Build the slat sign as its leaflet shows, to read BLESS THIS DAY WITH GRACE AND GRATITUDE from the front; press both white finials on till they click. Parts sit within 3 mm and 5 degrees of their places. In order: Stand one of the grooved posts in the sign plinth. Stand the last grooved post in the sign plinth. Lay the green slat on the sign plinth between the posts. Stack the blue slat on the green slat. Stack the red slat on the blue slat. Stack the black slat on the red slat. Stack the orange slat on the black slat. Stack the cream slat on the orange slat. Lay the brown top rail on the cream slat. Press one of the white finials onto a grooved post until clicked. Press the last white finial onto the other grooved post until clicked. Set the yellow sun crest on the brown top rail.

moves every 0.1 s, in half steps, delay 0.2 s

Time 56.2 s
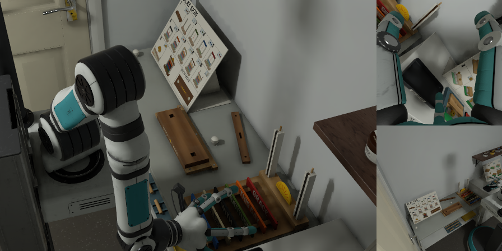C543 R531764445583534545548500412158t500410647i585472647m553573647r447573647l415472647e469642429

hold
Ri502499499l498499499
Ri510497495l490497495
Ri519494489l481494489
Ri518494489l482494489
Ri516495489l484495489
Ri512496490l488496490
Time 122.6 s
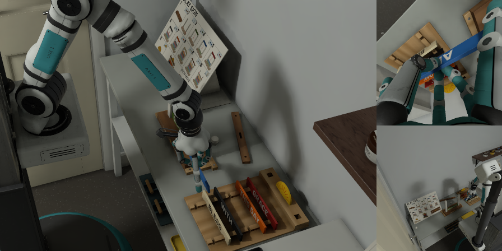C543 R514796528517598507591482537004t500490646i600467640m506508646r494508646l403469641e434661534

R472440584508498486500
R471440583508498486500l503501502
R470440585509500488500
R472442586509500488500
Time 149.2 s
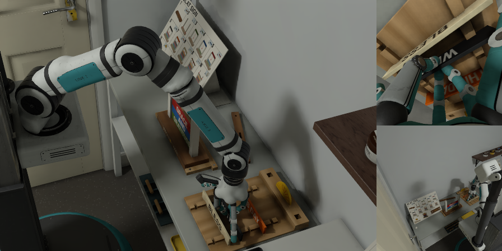C543 R542829506500600501593500538006t500489647i612463630m507509648r493509647l388464630e473693522

R492430505501500498500i494502505m491488491l506502505
R476432523503500493500t500516490i494502505l506502505
R459440540503500486500i494502504l506502504
R447442555505500482500i494502504l506502504
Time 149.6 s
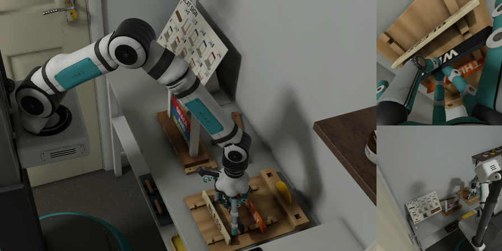C543 R541819506501600501593499538004t500491646i606466635m506508646r494508646l395466635e468686523

R438440562505498481500i495502503l506502504
R435440565506498479500i494502504l507502504
R435442565506500479500
R436442568507500481500i495501503
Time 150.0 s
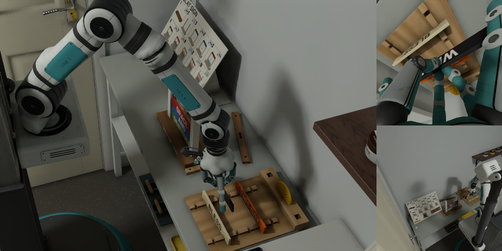C543 R531806518514599504591486538004t500491646i599468640m506508647r494508646l402468640e452671529

R439442569507500481500l504501502
R443444570506500483500
R446446574508500486500l504501502
R452446580506498489500
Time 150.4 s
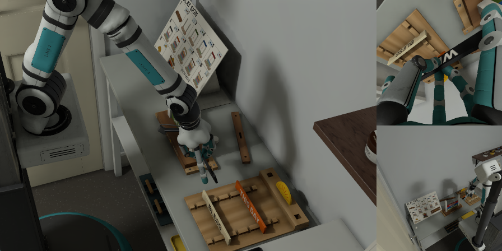C543 R518793533530595508588470537004t500491646i594470644m506508647r494508646l407470643e430659536

R457448584507498494500
R465450587508500497500
R468452589507500498500
R471454592506498500500
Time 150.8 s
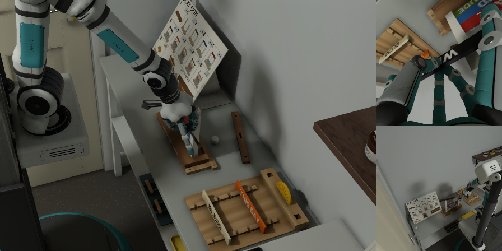C543 R507781551538592511585460536004t500491646i593470644m506508647r494508646l411471645e408655539

R473454593506498502500
R477454590506500502500
R479458584506500502500
R488476570506498502500
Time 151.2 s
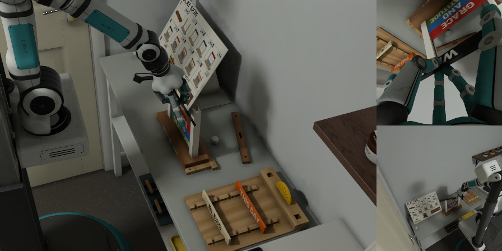C543 R500771571539591515584458534004t500491646i593470644m506508647r494508646l411471645e397655537

R499494553506498502500
R508510531504500501500
R512518513
R507514505
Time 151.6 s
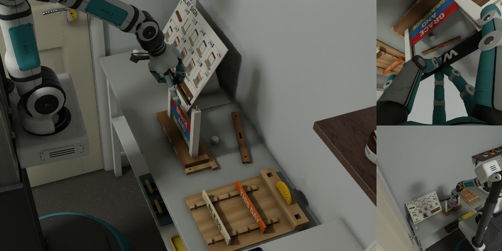C543 R497766587538591518584458533004t500491646i593470644m506508647r494508646l411471645e397655536

hold
R499498497
hold
hold
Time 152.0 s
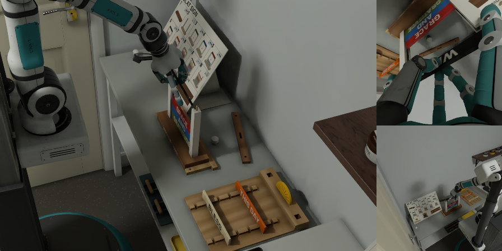C543 R499769590538591519585458533004t500491646i593470644m506508647r494508646l411471645e401655538

hold
R501500496
R502500494
hold
R499498497
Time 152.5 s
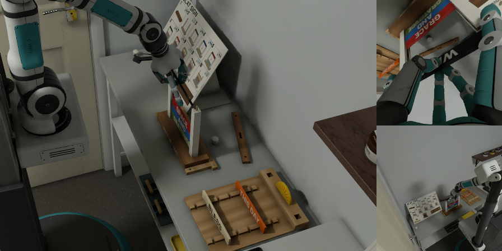C543 R499769589538591519585458533004t500491646i593470644m506508647r494508646l411471645e401655538

hold
hold
R507502498
R513506501
R513508501
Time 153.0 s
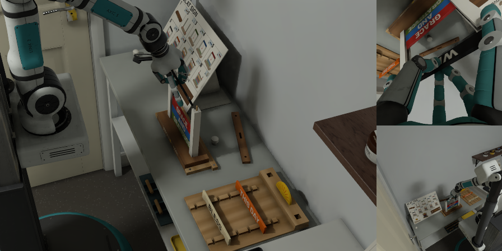C543 R499769589538591519585458533004t500491646i593470644m506508647r494508646l411471645e401655538

R508508501
R504508500
R501506498
R500504494
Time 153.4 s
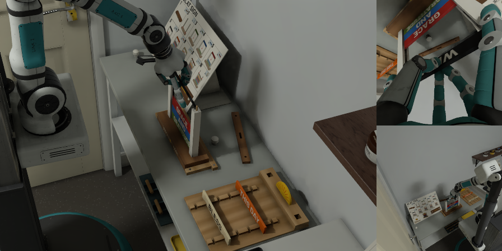C543 R502771590538591519585458533004t500491646i593470644m506508647r494508646l411471645e404655540

R501502492
R500502494497500497500
R499502497494500498500
R500502500493500506500
